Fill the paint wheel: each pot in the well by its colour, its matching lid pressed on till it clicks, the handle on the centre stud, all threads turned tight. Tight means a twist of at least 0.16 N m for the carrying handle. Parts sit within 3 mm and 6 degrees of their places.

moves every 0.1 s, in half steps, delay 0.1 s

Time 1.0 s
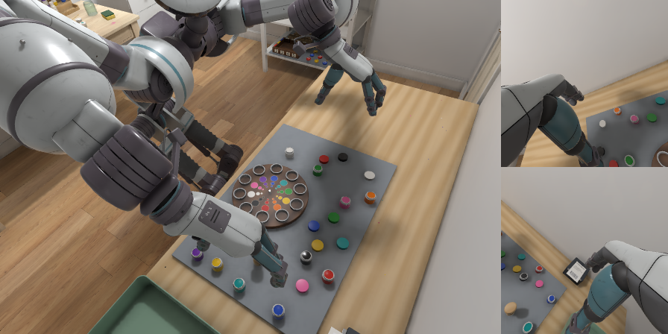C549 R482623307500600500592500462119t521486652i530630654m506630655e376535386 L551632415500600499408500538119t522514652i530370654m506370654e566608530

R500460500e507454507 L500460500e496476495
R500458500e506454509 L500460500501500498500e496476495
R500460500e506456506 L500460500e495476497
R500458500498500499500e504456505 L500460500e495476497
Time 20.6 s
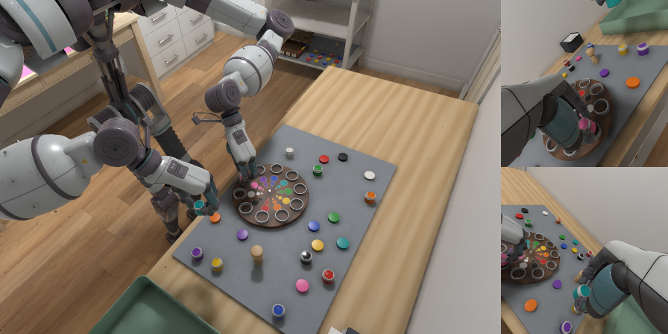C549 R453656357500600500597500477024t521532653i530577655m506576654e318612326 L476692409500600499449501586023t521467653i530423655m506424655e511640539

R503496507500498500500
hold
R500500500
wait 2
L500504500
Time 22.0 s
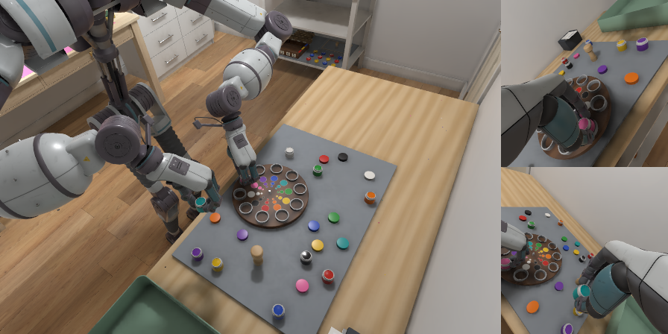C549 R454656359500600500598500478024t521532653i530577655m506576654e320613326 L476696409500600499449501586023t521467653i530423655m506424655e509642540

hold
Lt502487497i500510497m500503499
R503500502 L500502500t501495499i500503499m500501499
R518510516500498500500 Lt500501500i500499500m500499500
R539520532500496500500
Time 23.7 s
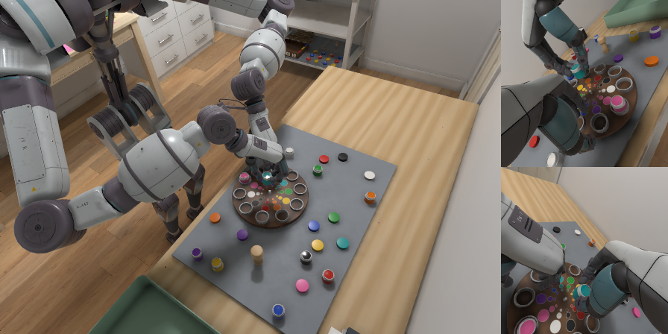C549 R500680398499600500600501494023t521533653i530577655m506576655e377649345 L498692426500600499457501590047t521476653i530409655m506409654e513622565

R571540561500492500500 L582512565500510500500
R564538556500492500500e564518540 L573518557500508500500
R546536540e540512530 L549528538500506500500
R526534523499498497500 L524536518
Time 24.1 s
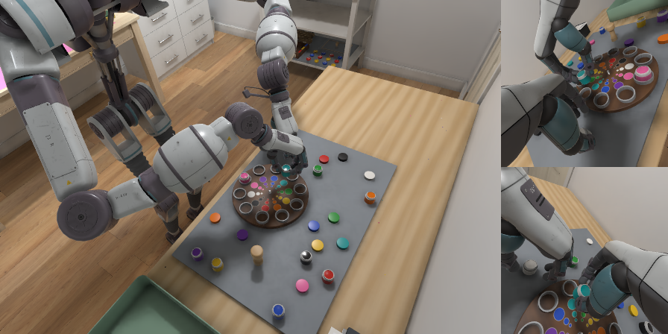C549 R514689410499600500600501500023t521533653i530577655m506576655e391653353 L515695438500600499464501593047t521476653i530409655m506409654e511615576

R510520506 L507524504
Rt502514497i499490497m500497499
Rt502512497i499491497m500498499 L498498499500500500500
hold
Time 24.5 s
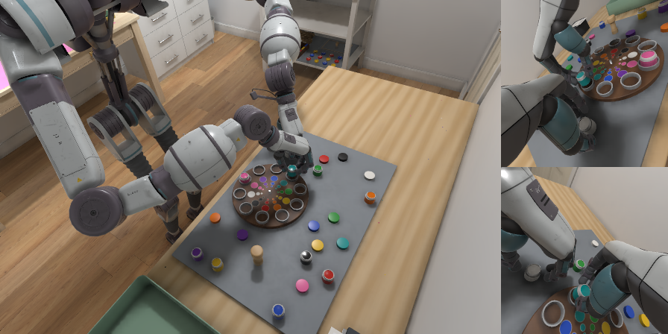C549 R516692412500600500600500500023t521533653i530577655m506576655e391654355 L516699439500600499465501594047t521476653i530409655m506409654e511615576

hold
R502504501 L500504500t500499500i500502500m500501500
R500510500 L501504498t500495500i500505500m500505500
R500516500 L501506498i500505500
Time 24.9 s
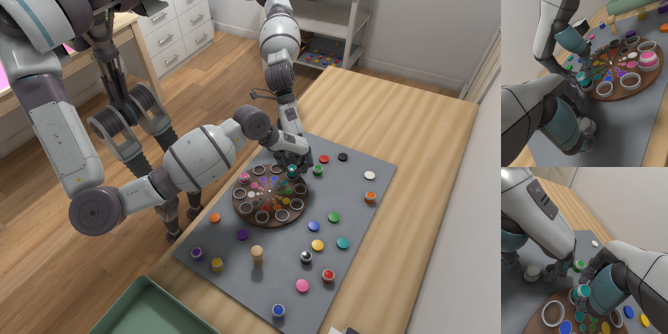C549 R516693412500600500600500500023t521533653i530578655m506576654e391654355 L516700439500600499465501594045t521475653i530410655m506410654e511615576

R500520500 Lt500496500i500505500m500505500
R500520500 L500504500t500496500i500505500m500505500
R500518500 Lt500496500i500505500m500505500
R500512500 Lt500496500i500505500m500505500
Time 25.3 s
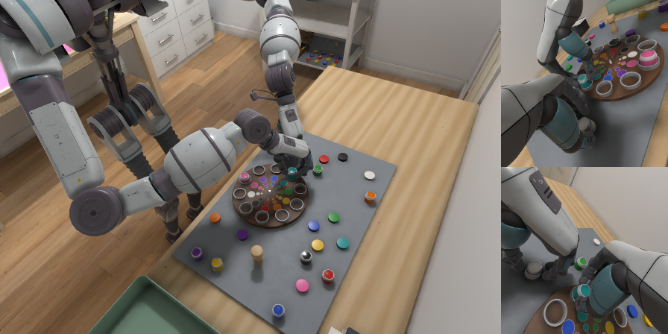C549 R516696412500600500600500500023t521533653i530578655m506576654e390656356 L516700439500600499465501594034t521470653i530416655m506416654e511616575

Lt500496500i500505500m500505500
Lt500496500i500505500m500505500
Rt502514497i499489497m501497499 Lt500501500i500501500m500505500
Rt502511497i500491497m500498499 Lt500496499i500503499m500500499
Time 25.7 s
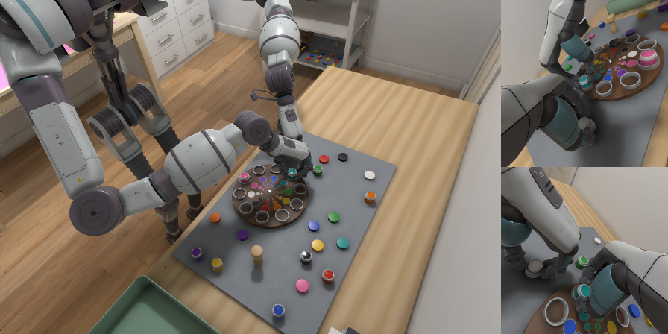C549 R516698412500600500600500500023t521533653i530578655m506576654e390656356 L516700439500600499465501594026t521467653i530420655m506421655e510616575

R500500500t501504499i500497499m500499499 Lt501489498i500507498m500501499
R500498500t500499500i500501500m499500500 Lt501486497i500508498m500502499
Rm500501500 Lm500503499
Rt500499500i500501500m500501500 Li499509498m500504499
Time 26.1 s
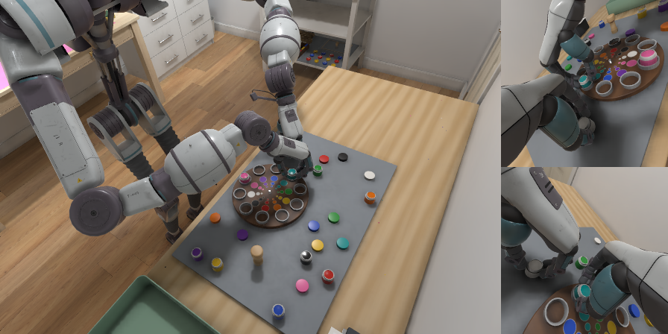C549 R516697412500600500600500500026t521532653i530579655m505576654e390656356 L516701439500600499465501594024t521466653i530421655m506422654e510616576

R500500500t500499500i500501500m500502500 Lt501488497
Rt500497500i500503500m500504500 Li499509497
Rt500494500i500509500m500509500 Lt502487497m500504498
R501498498t500492500i500511500m500512500 L500496500i500510497
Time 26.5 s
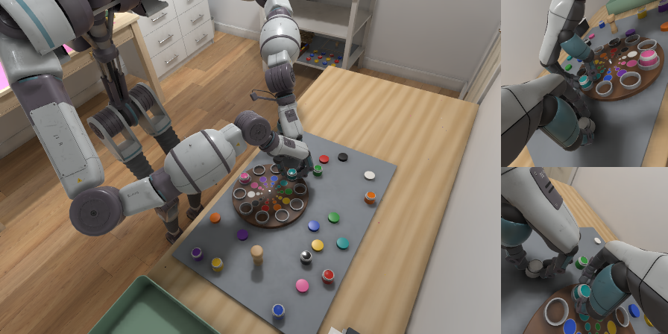C549 R516697412500600500600500500029t521530653i530581655m505579654e390656356 L516700439500600499465501594024t521466653i530422655m506422654e510616575

R501484487 L498476499500496500500t502486497
R501472468t500498500 L493454493500492500500
R503476436t500501500 L473442471500482500500t502485496e510500480
R502494409m501501500 L451448450500472500500e515524453
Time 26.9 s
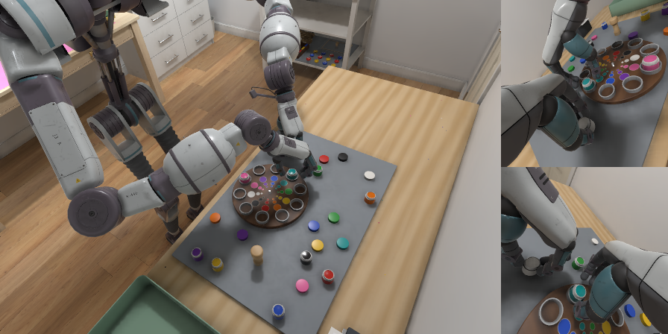C549 R517693408501600500600499501047t521523653i530591655m505591654e389653353 L515694438500600499461501592023t521466653i530422655m506422654e511615575

R504504392 L436462432500466500500t502484496i499511497m501505499
R505508390 L429478425502464501500t502483496
R507506391e477466465 L426488423502464501500i499512496
R504506392 L425494424501464498500
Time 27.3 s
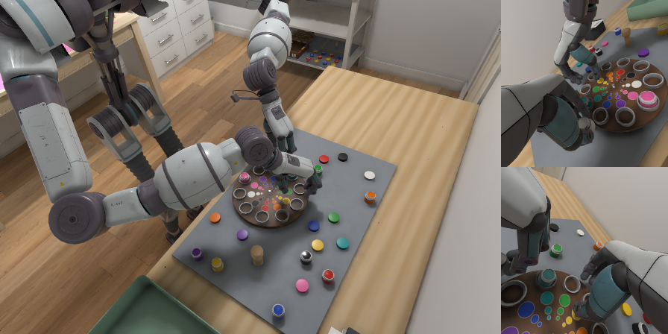C549 R517694389500600500600500500047t521524653i530591655m506591654e385649347 L504688427499600499443501582023t521465653i530422655m506422655e513624563

R504506392500498500500 L423496423501464498500m500506498e493576371
R504510392 L421498422501464498500e486572364
R506508393500500500500 L424498422501464498500e475570359
R506506393 L426500423501466498500e465566360
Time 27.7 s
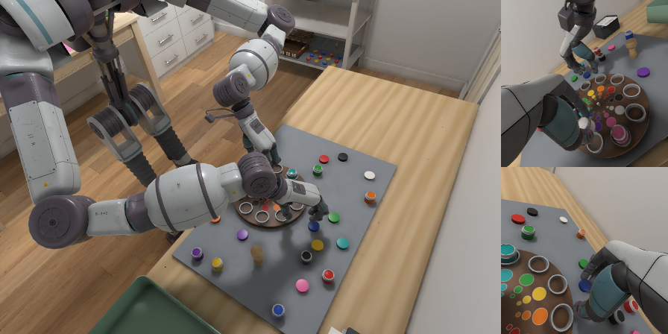C549 R518696366500600500600500501046t521524653i530591655m506591654e381643341 L489686412499600499424500564023t521466653i530422655m506422655e512639538

R505510402 L429508429503468499500e459560370
R503512412 L438514440501472498500e456548390
R503514438 L461524461500482500500e465534431
R502520463 L480532483500490500500e478522472
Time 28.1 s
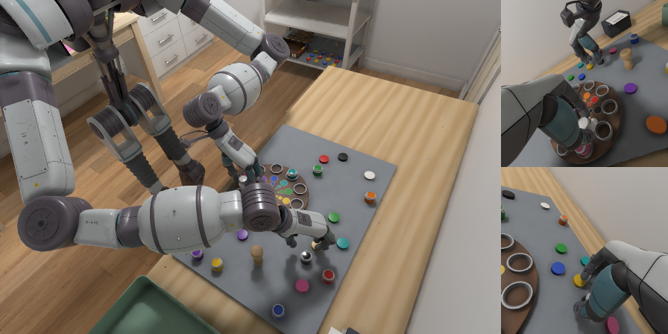C549 R519697345500600501600500501047t521524653i530591655m506591654e380638338 L475687397500600499411500545023t521466653i530422655m506423655e503651512

R501516487 L495524497
hold
L500500500
hold
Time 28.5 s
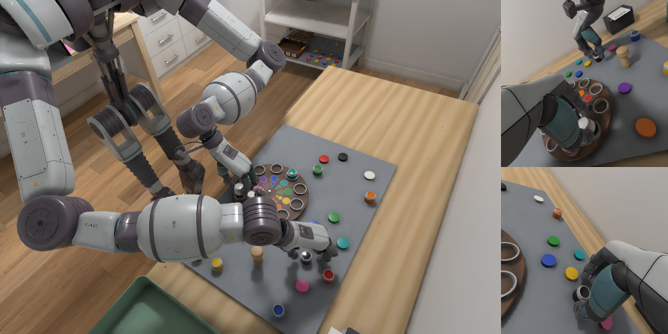C549 R520700340500600500600500501047t521524653i530591655m506591654e380638337 L473692395500600499409500541023t521466653i530422655m506423655e501654508

hold
hold
hold
hold
hold
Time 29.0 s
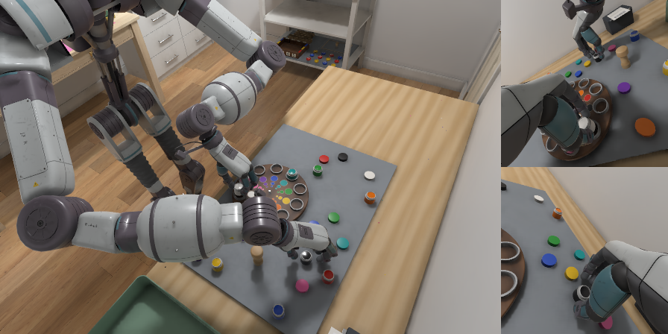C549 R519700340500600500600500501047t521524653i530591655m506591654e380638337 L472692395500600499409500541023t521466653i530422655m506423655e501654509

hold
R499502497t500503500i500496500m500497500 L500502500
R499504497t500505500i500494500m500495500 L500508500
R498506499i500494500 L500514500
R500506500t500504500i500494500m500495500 L498520499
Rt500503500i500494500m500495500 L498520499
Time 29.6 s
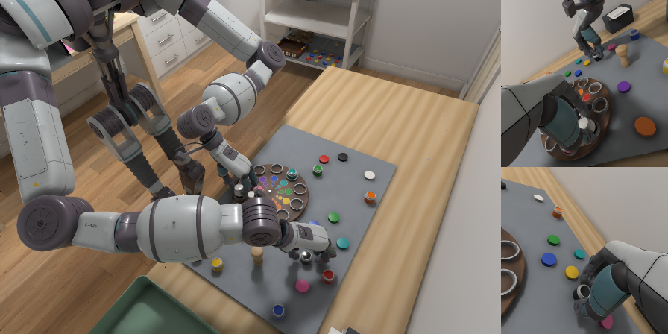C549 R519701340500600500600500501038t521528653i530586655m506587654e380639338 L472693395500600499409500541023t521466653i530422655m506423655e500654509

Rt500503500i500494500m500495500 L500518500
Rt500504500i500494500m500495500 L500510500
Rt500504500i500494500m500495500
Rt500499500i500499499m500495500
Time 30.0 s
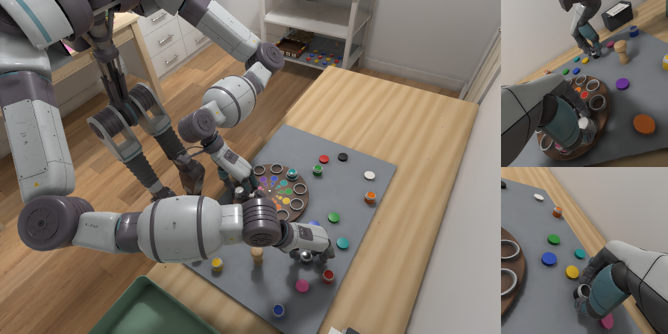C549 R519701340500600500600500501027t521532653i530579655m506580654e380639338 L472696395500600499409500541023t521466653i530422655m506423654e499655510

Rm500495500
Rt500502500i500497499m499500500
Rt501509498i500494499m500500499 Lt502487497i500508498m500504499
Rt501514498i500491499m500499499 Lt500496499i500503499m500501499
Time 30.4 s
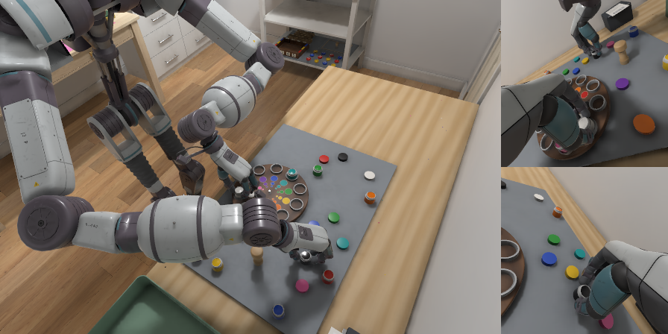C549 R519701340500600500600500501027t521530653i530578654m506577655e380639338 L472697395500600499409500541023t521466653i530422655m506423654e499655510

Rt501514497i499491498m500497499 L500500500t500501500i500499500m500499500
Ri499490497
R497498501 Li500499500m500499500
R494478506 Lt500501500i500499500m500499500
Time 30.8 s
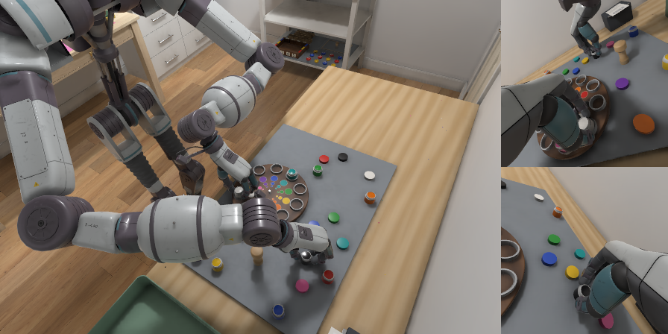C549 R519701340500600500600500501024t521533653i530577655m506577654e380639338 L472697395500600499409500541026t521468653i530421655m506422654e499656510

R484458514500496500500 Lt500503500i500497500m500496500
R463452536500490500500 Lt500506500i500492500m500490501
R440464559500484500500t502514497i500489497m501497499 L502496501t500508500i500490500m500488501
R427480575500482500500t502516496i500488496m501496498 L505474503500504500500t500505500m500491500
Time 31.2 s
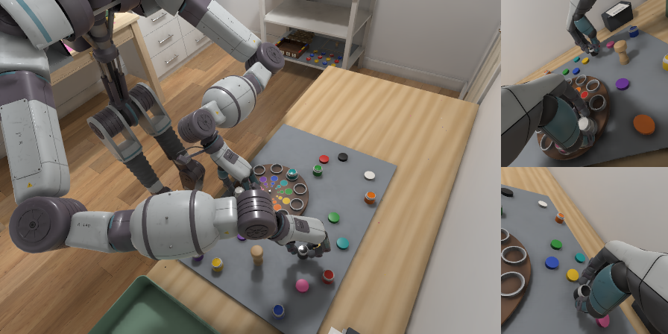C549 R516694343500600500600500504023t521533653i530577655m505577654e376637335 L472696395500600499409500541033t521471653i530417655m506417654e499655510

R423488577500482500500t502517496 L516450505500510500500e526472507
R421494578502482501500i499488496 L545448514500520500500m500499500e546452536
R421496578503482502500i499488496 L580462527500528500500e554438572
R422498579503480502500 L601482535500532500500e552436598
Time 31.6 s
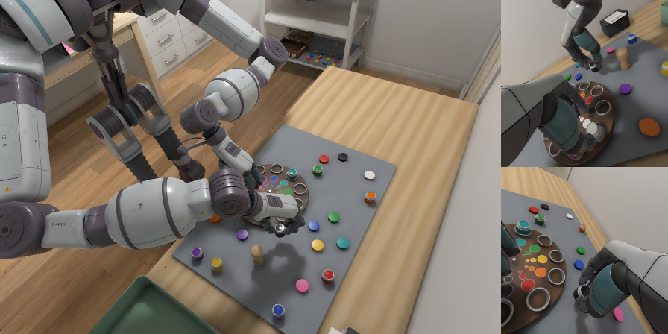C549 R500691359501600499599499516023t521533653i530576655m506577654e363637333 L476689396500600499412501548047t521476653i530409655m506408654e504650512

R424498580501480503500 L609498537499534502500e542436606
R427500575501482503500 L608510539499536502500e531440605
R435502566502486501500 L609512537499536502500e526440599
R452510546502490501500 L609516537498534499500e520442588
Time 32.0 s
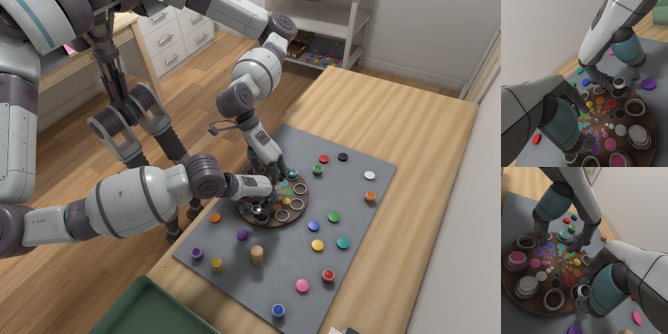C549 R485690375501600499596500529023t521533653i530576655m506577654e352636332 L497687403500600499426500568047t521476653i530409655m506408655e513637532

R470518529502492501500 L610516536497534501500e515442578
R487514513 L609516537499536502500
R497506505 L610516536499534502500
L601524535497532501500
